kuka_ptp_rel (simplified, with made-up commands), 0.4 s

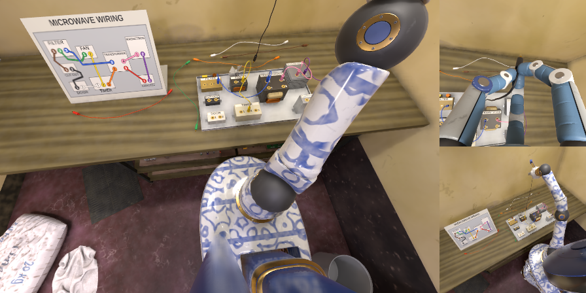R joints -133 -32 -96 42 -58 80 117, 644 -139 1347, 74 -17 -65, -33 -94 -12, 3, tips 0 -2 147, 17 7 144, 2 9 147. Torso joints 454. Base. Head -7 66. Camera -1 144 1455, 41 -5 -91, -12 -99 0

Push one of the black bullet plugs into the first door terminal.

PTP_REL {A1 5.23, A2 3.01, A3 4.18, A4 7.59, A5 4.13, A6 -0.18, A7 2.85}
GRIP(2.9)
